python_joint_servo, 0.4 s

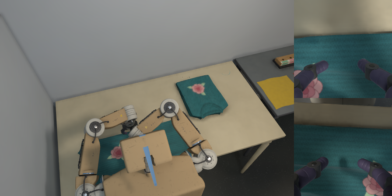R joints 118 -14 -99 109 -68 18 125, 243 7 85, 0 0 -100, 0 100 0, 45, tips 0 -31 146, 0 31 147. L joints 112 -12 -106 74 -75 15 -94, 423 8 85, 14 0 -99, 0 -100 0, 46, tips 0 31 146, 0 -31 147. Torso joints 405. Base. Camera -322 84 1409, 59 -15 -80, -28 -96 -3
right.servo_j([2.066, -0.239, -1.722, 1.909, -1.187, 0.315, 2.179])
right.gripper.move(0.045)
right.move_thumb(0.000, -0.031, 0.146)
right.move_index(0.000, 0.031, 0.147)
left.servo_j([1.946, -0.206, -1.856, 1.284, -1.311, 0.256, -1.645])
left.gripper.move(0.046)
left.move_thumb(0.000, 0.031, 0.146)
left.move_index(0.000, -0.031, 0.147)
torso.move(0.405)
base.move(0.000, 0.000, 0.000)

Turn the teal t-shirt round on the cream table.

right.servo_j([2.055, -0.242, -1.732, 1.910, -1.183, 0.302, 2.179])
left.servo_j([1.944, -0.210, -1.876, 1.286, -1.290, 0.259, -1.637])
